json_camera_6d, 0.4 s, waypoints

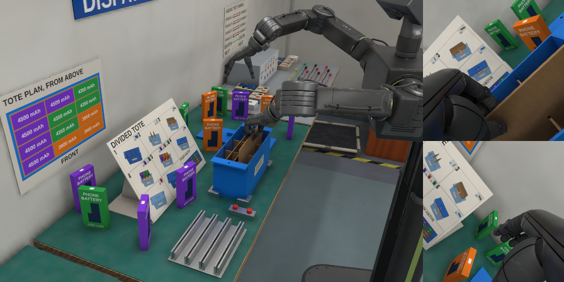R 108 -249 1489, -2 89 46, -99 -8 12, 81, tips 13 -10 103, 18 89 104, 3 90 105, -11 90 102, -24 88 86. L 146 -13 1421, -14 85 50, 89 33 -32, 0, tips 13 -34 104, 20 -44 104, 5 -43 106, -8 -35 48, -17 -32 46. Base. Camera 839, 2 -88 -47
{"right": {"position": [0.108, -0.249, 1.489], "rotation": [-0.148, 0.458, -0.877, -0.989, -0.083, 0.124], "gripper": 0.081, "thumb": [0.013, -0.010, 0.103], "index": [0.018, 0.089, 0.104], "middle": [0.003, 0.090, 0.105], "ring": [-0.011, 0.090, 0.102], "little": [-0.024, 0.088, 0.086]}, "left": {"position": [0.146, -0.013, 1.421], "rotation": [0.438, -0.403, 0.804, 0.888, 0.333, -0.317], "gripper": 0.000, "thumb": [0.013, -0.034, 0.104], "index": [0.020, -0.044, 0.104], "middle": [0.005, -0.043, 0.106], "ring": [-0.008, -0.035, 0.048], "little": [-0.017, -0.032, 0.046]}, "base": [0.000, 0.000, 0.000]}

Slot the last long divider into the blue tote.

{"right": {"position": [0.108, -0.249, 1.489], "rotation": [-0.148, 0.459, -0.876, -0.989, -0.083, 0.124], "gripper": 0.081, "thumb": [0.013, -0.010, 0.103], "index": [0.018, 0.089, 0.104], "middle": [0.003, 0.090, 0.105], "ring": [-0.011, 0.090, 0.102], "little": [-0.024, 0.088, 0.086]}, "left": {"position": [0.147, 0.027, 1.441], "rotation": [0.438, -0.403, 0.803, 0.888, 0.334, -0.317], "gripper": 0.000, "thumb": [0.017, -0.063, 0.087], "index": [0.017, -0.031, 0.098], "middle": [0.004, -0.026, 0.096], "ring": [-0.008, -0.035, 0.047], "little": [-0.017, -0.032, 0.046]}, "base": [0.000, 0.000, 0.000]}
